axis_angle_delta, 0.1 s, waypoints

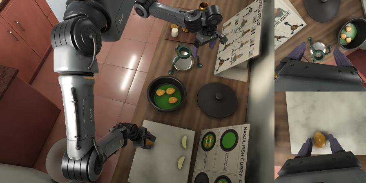R 215 -331 41, 36 6 -93, 17 -99 0, 58. L 390 157 243, 0 -12 -99, -72 -69 8, 94. Base. Camera 337 -529 1120, -22 39 -90, 95 28 -11

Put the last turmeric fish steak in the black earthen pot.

right position: 0.1 0.0 -0.7; rotation: -0.71 0.70 0.08 0.1; gripper: 3.7
left position: 0.0 -0.1 0.0
base: 0.0 0.0 0.0
